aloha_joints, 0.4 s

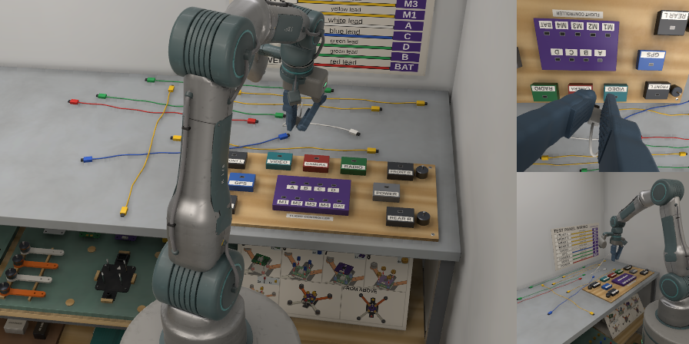R joints 38 10 110 5 56 -4, 412 -279 947, 10 1 -100, 60 80 7, 10. Torso joints 27. Base. Camera -881 94 1964, 74 -17 -65, -24 -97 -3
[0.667, 0.172, 1.916, 0.085, 0.986, -0.065, 0.12, 0.027, 0.000, 0.000, 0.000]

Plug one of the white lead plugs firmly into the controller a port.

[0.746, 0.121, 2.151, 0.201, 0.735, -0.589, 0.00, 0.026, 0.000, 0.000, 0.000]
